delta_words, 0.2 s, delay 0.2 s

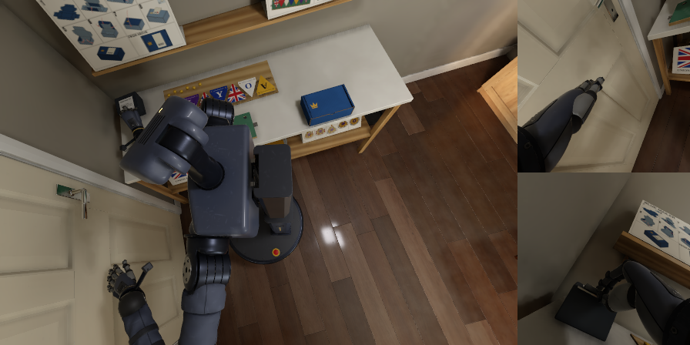R -784 970 676, -48 46 74, -17 -88 44, 0, tips 15 42 123, 23 53 125, 6 54 125, -10 40 58, -21 40 52. L -552 914 -101, -7 100 2, 94 7 -34, 29, tips 55 -104 74, 26 -143 97, 4 -153 102, -17 -145 98, -40 -123 85. Base. Camera 1806, -10 94 32, 99 10 0

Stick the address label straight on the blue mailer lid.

R right 7 up 60 near 16 tipaway 0t501512495i498492497m499491495r500502498l500502499 L right 1 near 1 tipaway 0 open 1t500500500i500500500m500500499r500501501l500499500 B500500500
